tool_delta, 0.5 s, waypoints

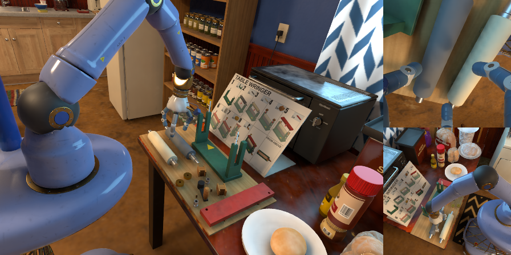R -26 508 832, -10 99 -3, -91 -10 -40, 78, tips 0 -47 147, 41 23 147, -41 23 147. Base. Camera 606, 5 51 86, 100 -9 0

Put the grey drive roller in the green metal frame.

R504478518499502487501t500500500i499500500m501500500 B500500500
